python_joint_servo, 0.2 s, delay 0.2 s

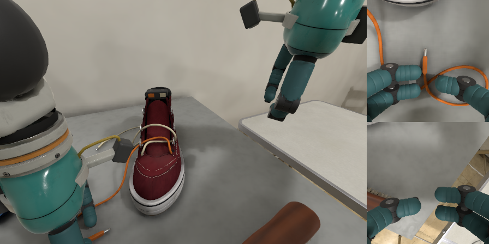R joints 74 70 -61 130 77 -88 115, 390 -204 952, 20 -2 -98, 77 -62 17, 14, tips 0 -16 129, 12 15 130, -12 15 131. L joints 112 37 -123 119 85 -42 122, 329 87 817, -1 1 -100, -93 -37 1, 14, tips 0 16 129, 12 -15 130, -12 -15 131. Torso joints 480. Base. Head -12 30. Camera 196 -19 1060, 85 -18 -50, -21 -98 0
right.servo_j([1.293, 1.218, -1.060, 2.271, 1.351, -1.540, 2.000])
right.gripper.move(0.014)
right.move_thumb(0.000, -0.016, 0.129)
right.move_index(0.012, 0.015, 0.130)
right.move_middle(-0.012, 0.015, 0.131)
left.servo_j([1.953, 0.638, -2.153, 2.074, 1.482, -0.738, 2.137])
left.gripper.move(0.014)
left.move_thumb(0.000, 0.016, 0.129)
left.move_index(0.012, -0.015, 0.130)
left.move_middle(-0.012, -0.015, 0.131)
torso.move(0.480)
base.move(0.000, 0.000, 0.000)
head.move(-0.209, 0.526)

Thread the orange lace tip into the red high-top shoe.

right.servo_j([1.294, 1.219, -1.059, 2.272, 1.351, -1.540, 2.000])
right.move_thumb(0.000, -0.015, 0.129)
right.move_middle(-0.012, 0.015, 0.130)
left.servo_j([1.937, 0.656, -2.141, 2.082, 1.466, -0.750, 2.499])
left.move_middle(-0.012, -0.016, 0.131)
